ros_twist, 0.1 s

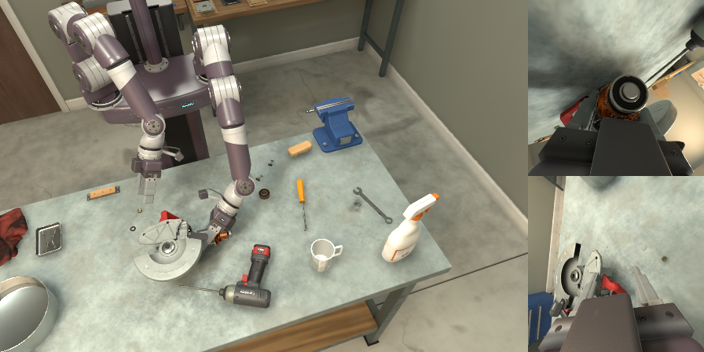R 442 -127 1068, 46 -38 -80, -88 -30 -36, 56. L 583 4 952, 31 -74 -60, 80 -14 59, 62. Base. Camera 1210 42 2007, -60 16 -78, 30 95 -3

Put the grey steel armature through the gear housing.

right_twist: {linear: {x: -0.004, y: 0.002, z: 0.002}, angular: {x: 0.00, y: 0.00, z: 0.00}}
right_gripper: {position: 0.056}
left_twist: {linear: {x: 0.000, y: -0.007, z: -0.012}, angular: {x: -0.01, y: 0.03, z: 0.02}}
left_gripper: {position: 0.080}
cmd_vel: {linear: {x: 0.000, y: 0.000}, angular: {z: 0.00}}
